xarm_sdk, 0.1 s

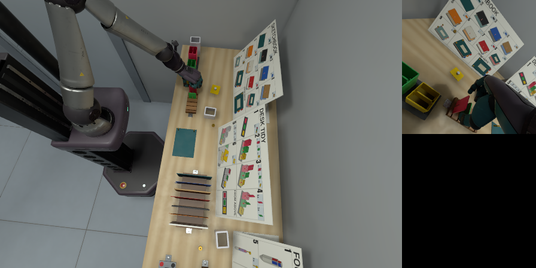R 446 252 91, 0 -8 -100, 100 -9 0, 32, tips 15 14 124, 15 79 126, 7 43 74, -10 40 66, -21 39 59. Base. Camera 481 -316 881, 1 36 -93, 100 1 1
arm.set_servo_cartesian([446.1, 252.2, 91.0, 179.9, 4.8, 85.0])
arm.set_gripper_position(284)
arm.move_thumb(14.9, 14.2, 124.1)
arm.move_index(15.3, 79.3, 125.6)
arm.move_middle(6.7, 43.1, 73.9)
arm.move_ring(-10.0, 40.2, 66.0)
arm.move_little(-21.1, 39.3, 59.4)
base.move(0.0, 0.0, 0.0)

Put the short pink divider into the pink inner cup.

arm.set_servo_cartesian([445.9, 252.4, 90.8, 179.8, 4.8, 85.1])
arm.set_gripper_position(210)
arm.move_thumb(14.9, 20.2, 124.1)
arm.move_index(15.3, 74.3, 125.6)
arm.move_middle(6.6, 43.1, 74.0)
arm.move_ring(-9.8, 40.2, 66.0)
arm.move_little(-20.8, 39.2, 59.2)
base.move(-0.1, 0.1, 0.0)
